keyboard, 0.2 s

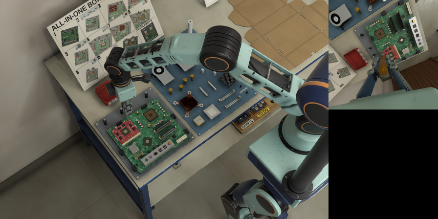R -158 1378 740, -1 100 0, 41 0 -91, 18. Base. Camera 1521, -2 88 47, 100 2 0

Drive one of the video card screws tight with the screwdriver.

> a2 w1 q23 x18
